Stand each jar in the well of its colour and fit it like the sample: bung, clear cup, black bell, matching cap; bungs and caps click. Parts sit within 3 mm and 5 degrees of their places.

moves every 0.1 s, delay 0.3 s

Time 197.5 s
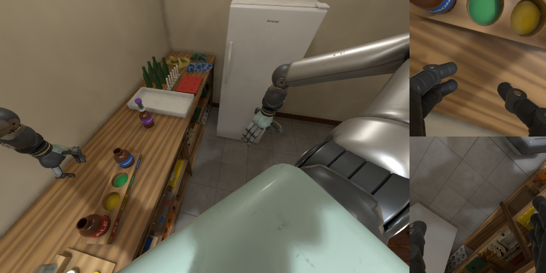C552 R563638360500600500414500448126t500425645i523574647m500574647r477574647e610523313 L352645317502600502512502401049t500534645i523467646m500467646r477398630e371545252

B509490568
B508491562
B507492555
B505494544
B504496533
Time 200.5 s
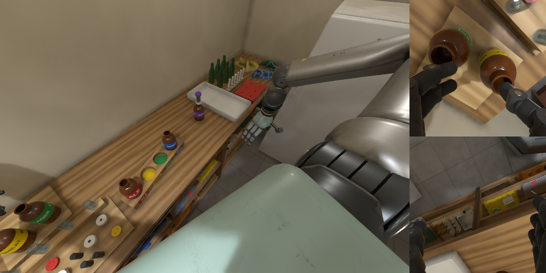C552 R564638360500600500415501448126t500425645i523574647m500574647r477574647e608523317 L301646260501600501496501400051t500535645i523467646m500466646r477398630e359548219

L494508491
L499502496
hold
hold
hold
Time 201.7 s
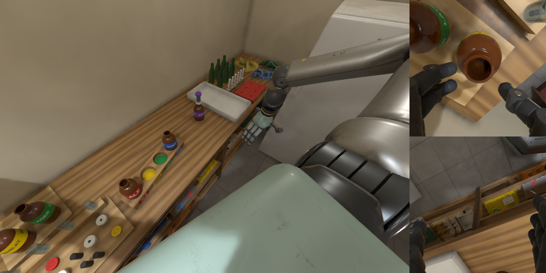C552 R564638360500600500414501448126t500425645i523574647m500574647r477574647e608523317 L294652253500600500495500400051t500535645i523467646m500466646r477398630e359554221

L504504498t500497500i500503500m500503500
L506510498t500495500i500505500m500504500
L505515499
L503516500t500495500i500505500m500504500
L502510499t500495500i500505500m500504500
Lt500495500i500505500m500504500
Lt500495500i500505500m500504500
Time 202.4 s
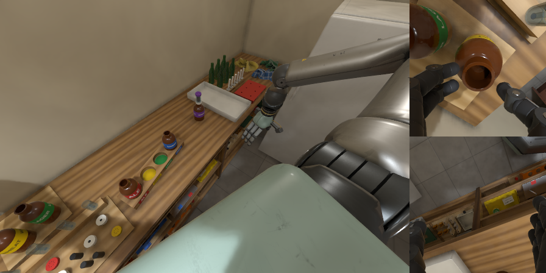C552 R563638360500600500414501448126t500425645i523574647m500574647r477574647e608523317 L296656253500600500495500400045t500532645i523470646m500469646r477398630e359556220

Lt500495500i500505500m500504500
Lt500501500i500505500m500504500
Lt500492498i500506498m500505499
Lt500474490i500519493m500519494r500505504
L501499499t500459478i500531486m500530487r500506505
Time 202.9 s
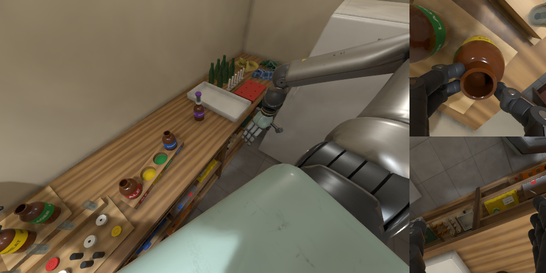C552 R564638360500600500414501448126t500425645i523574647m500574647r477574647e608523317 L296659253500600500495500400035t500527645i523476647m500474646r477398630e359558221

L501494499t500457473i500534483m500534484r500506505
L502486500t500457474i500536483m500535484r500506505
L505473500i500536482r500506505
L511462501t500459475i500537482r500507505
L515451502500501500500r500507504
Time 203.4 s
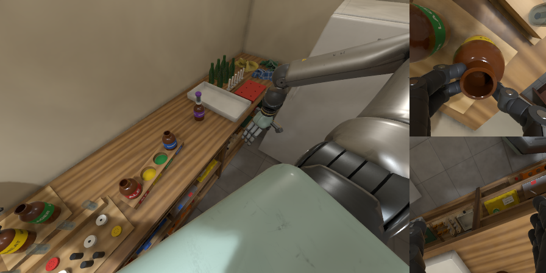C552 R564638360501600500414501448126t500425645i523574647m500574647r477574647e608523317 L296658252500600500495500400029t500523644i523477646m500476646r477403634e360556220

L519446504
L522446506r500505503
L526448507499501499500r500507504
L532454510
L539464514500502499500e502484489
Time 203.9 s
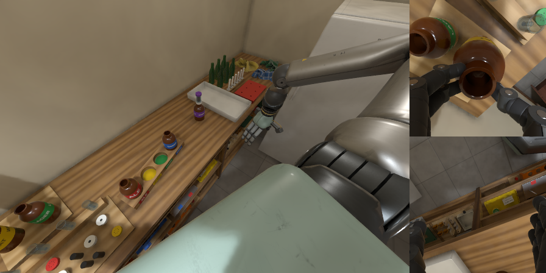C552 R564638360501600500415501448126t500425645i523574647m500574647r477574647e608523317 L301639254499600501494501400029t500523644i523477646m500476646r477412640e358544210

L545474517e503484491
L550484518500502499500r500502501e502489495
L552490520500503499500e502488502
L552493523500504500500e502488508
L551494524500503500500e502491513
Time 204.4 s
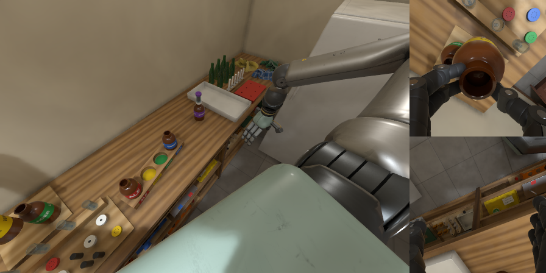C552 R564638360501600500414501448126t500425645i523574647m500574647r477574647e608523317 L319618261500600500491500400029t500523644i523477646m500476646r477419644e359534200

L550494524500503499500e502492517
L548493525500503499500e504486522
L548493526500503499500e505485526
L548493526500503499500e506487529
L547493528500503499500e507490532
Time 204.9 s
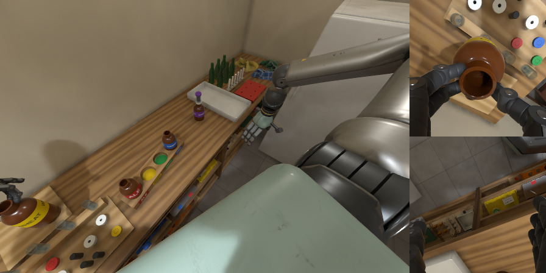C552 R564638360500600500414501448126t500425645i523574647m500574647r477574647e608523317 L346616273499600500486500401028t500523644i523477646m500476646r477420645e360529203

L546493529500504499500e509491536
L544494530500503499500e510492537
L545493532501503500500e515487540
L543493532501503500500e520483541
L541494532500503499500e522488542
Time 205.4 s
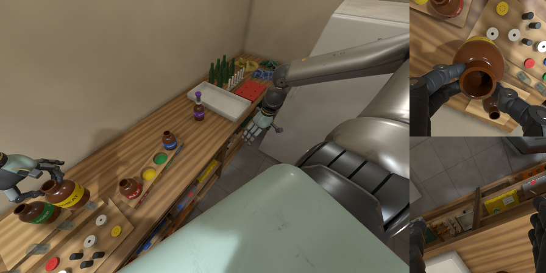C552 R563638360500600500414501448126t500425645i523574647m500574647r477574647e608523317 L374614290500600499479499402028t500523644i523477646m500476646r477420645e364522222

L542494533500503499500e523494543
L541497534501503499500e524499542
L538502535501503500500e526502542
L534511532e525509541
L528523526500502500500e521516536
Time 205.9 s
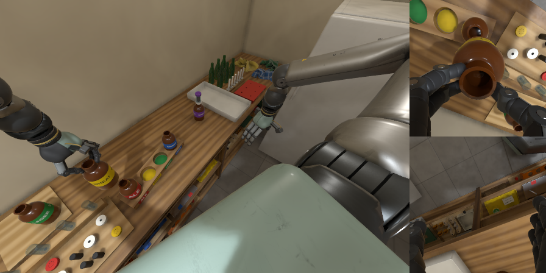C552 R563638360500600500415501448126t500425645i523574647m500574647r477574647e608523317 L395612307500600499474499403028t500523644i523477646m500476646r477420645e373517240

L522535521501502499500e517525532
L516543515e512532526
L511546511501501500500t500460476i500537481m500535483r500501500e511534523
L508542508e511530519
L506537505e510525515
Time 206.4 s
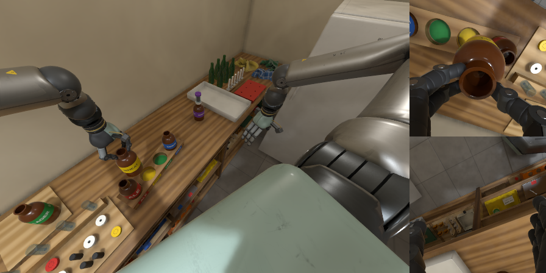C552 R563638359500600500414500448126t500425645i523574647m500574647r477574647e607523316 L413626325500600500470500405028t500523644i523477646m500476646r477420645e386527262

L504529502r500501500e508521511
L502517500e504514506
L501506499e504506504
hold
hold
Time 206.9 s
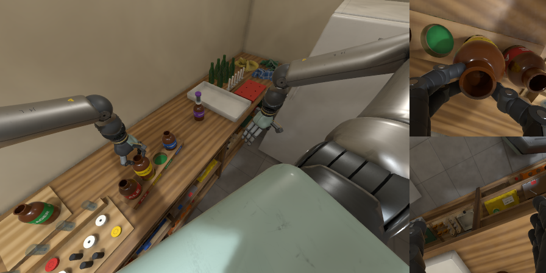C552 R563638359500600500415500448126t500425645i523574647m500574647r477574647e607523316 L417646329500600500469500405028t500523644i523477646m500477646r477422645e390538268

hold
hold
hold
L498496497
hold
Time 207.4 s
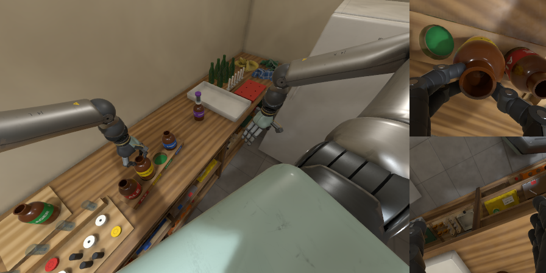C552 R563638359500600500415500448126t500425645i523574647m500574647r477574647e607523316 L417648329500600500469500405028t500523644i523477646m500477646r477422645e390540269

hold
hold
hold
L496498499500500498500
L493500499501500496500
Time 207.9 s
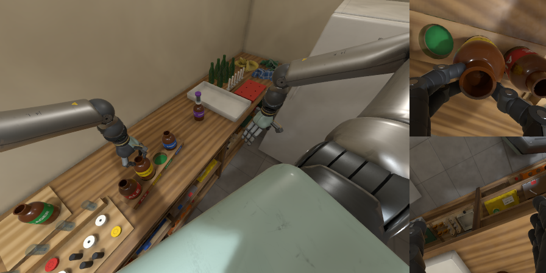C552 R563638359500600500414500448126t500425645i523574647m500574647r477574647e607523316 L417648329500600500469500405028t500523644i523477646m500477646r477422645e390539269

L494501498
L498503498
L500506498
L501509498
L500512498
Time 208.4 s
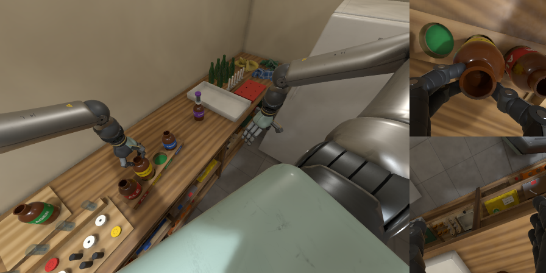C552 R563638359500600500414500448126t500425645i523574647m500574647r477574647e607523316 L415649329503600501469502405028t500523644i523477646m500477646r477422645e388541267

L500514498
L499511498
L500507498
L500503498
L500501498
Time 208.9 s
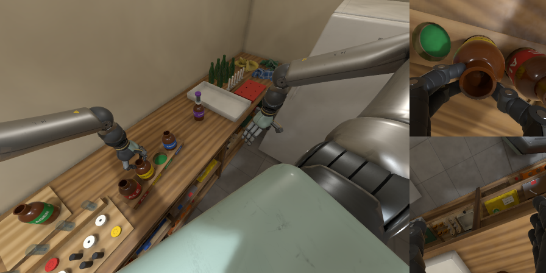C552 R563638359500600500414500448126t500425645i523574647m500574647r477574647e607523316 L415656329503600501469502405028t500523644i523477646m500477646r477422645e388546268

hold
hold
hold
L500497499
hold
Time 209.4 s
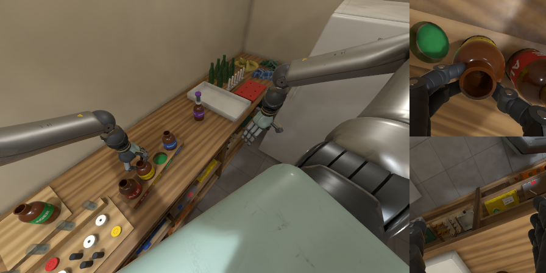C552 R563638360500600500414500448126t500425645i523574647m500574647r477574647e607523317 L415659329503600501469502405028t500523644i523477646m500477646r477422645e388548269

hold
hold
L500497498
Lt500460477i500538480
hold
hold
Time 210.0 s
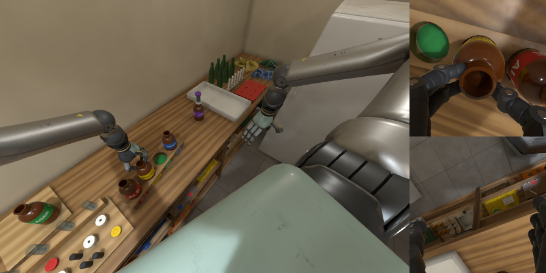C552 R563638359500600500414500448126t500425645i523574647m500574647r477574647e607523316 L415659329503600501469502405028t500523644i523477646m500477646r477422645e388547269

hold
L500499498t500478491i500521492m500519493
Lt500500499i500501500m500501500
Lt500501500i500499500m500499500
hold
Lt500499500i500499500
Lt500499500i500499500m500499500
Lt500503500i500495500m500496500r500498499
Lt500509500i500490500m500490500r500488494
Lt500511500m500490500r500483491
Li500494500m500494501r500486492
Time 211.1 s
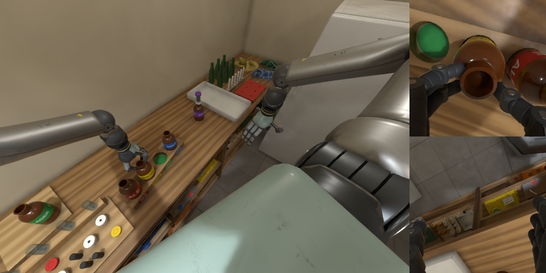C552 R563638360500600500414500448126t500425645i523574647m500574647r477574647e607523316 L415659329503600501469502405034t500526644i523475647m500474646r477422645e388547269

Lt500504501i500498500m500499501r500487491
Lr500491492
L499495498m500501500r500492494
L499487498
L497481498500501500500
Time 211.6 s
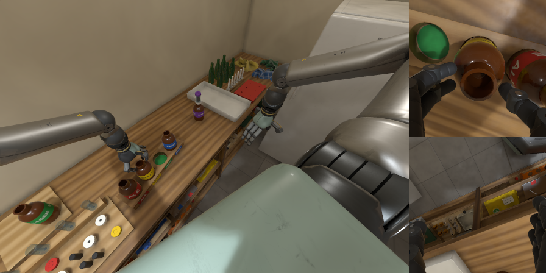C552 R563638360500600500414500448126t500425645i523574647m500574647r477574647e607523317 L415659329503600501469502405053t500536644i523466647m500465647r477406636e388547269

L494477496500502500500r500499499
L485478491500504500500
L474481487500506500500
L465488482500509500500e484487482
L458493478500512500500e483487479
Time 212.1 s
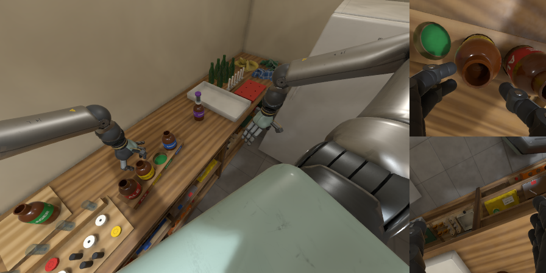C552 R563638359500600500414500448126t500425645i523574647m500574647r477574647e607523316 L414652328503600501468502405052t500536645i523466647m500466647r477398630e387543267

L453496477500513500500e482491477
L452498476500514500500e479502474
L453499477500515501500e481506476
L453500476500516501500e483506476
L452499476500517501500e485506477
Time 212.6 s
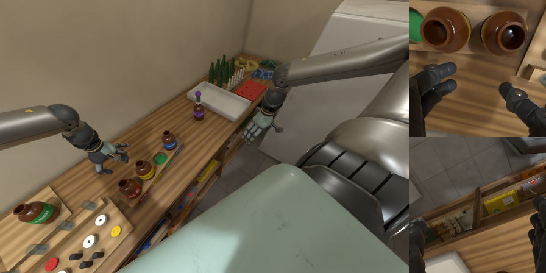C552 R563638360500600500415500448126t500425645i523574647m500574647r477574647e607523317 L392646319503600500449502414052t500536645i523466647m500466647r477398629e374536252

L452499477500517501500e486508477
L453499477500516500500e489506480
L452499476500516500500e491508483
L453499477500517501500e493506486
L453499477500517501500e494505487
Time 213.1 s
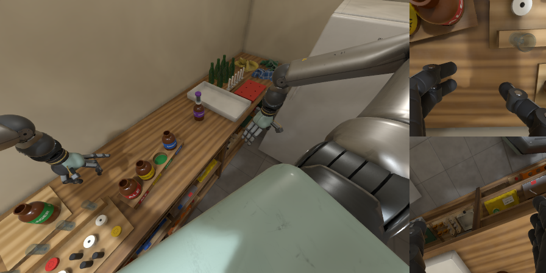C552 R563638360500600500415500448126t500425645i523574647m500574647r477574647e607523317 L368646308502600500427501431052t500536645i523466647m500466647r477398629e367539241

L453499477500516501500e495507489
L454499477500516501500e496506491
L454499477500515501500e497508495
L454499478501514501500
L455502478501514501500
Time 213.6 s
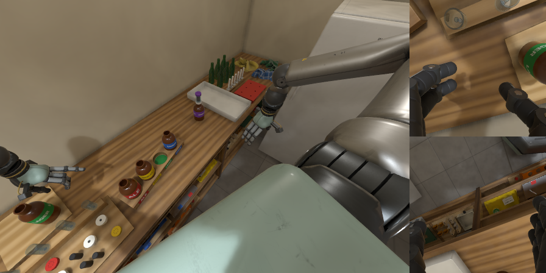C552 R563638360500600500414500448126t500425645i523574647m500574647r477574647e608523317 L340645295501600499409501460052t500536645i523466647m500466647r477398629e362543231

L459506480500512501500e503514511
L467509484500509501500e505519513
L476512488500507501500e504521515
L486510492500504501500e504517512
L495505496
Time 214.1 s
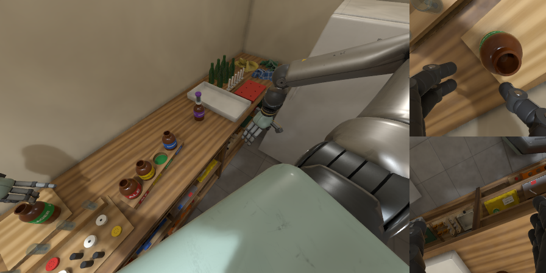C552 R563638360500600500414501448126t500425645i523574647m500574647r477574647e608523317 L318647285500600500402500481052t500536645i523466647m500466647r477398629e362547231

hold
hold
hold
hold
L502500499
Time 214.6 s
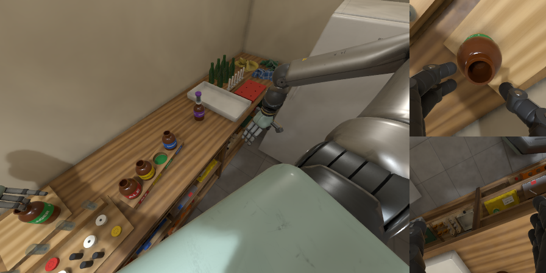C552 R564638360500600500414501448126t500425645i523574647m500574647r477574647e608523317 L310651281500600500401500488052t500536645i523466647m500466647r477398629e363553234

hold
hold
L502499499
hold
hold
